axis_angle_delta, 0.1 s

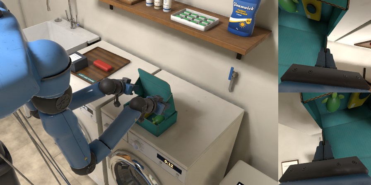R 638 -157 1008, 86 5 -50, -4 100 2, 6. L 617 52 1008, 86 12 -50, -16 99 -2, 6. Base. Camera -145 -848 1887, 52 59 -61, 76 -66 1

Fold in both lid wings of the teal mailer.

right position: -1.1 0.0 -1.5; rotation: 0.07 -1.00 0.00 8.4; gripper: 2.3
left position: -1.0 -0.2 -1.4; rotation: 0.13 -0.99 0.00 8.5; gripper: 0.5
base: 0.0 0.0 0.0
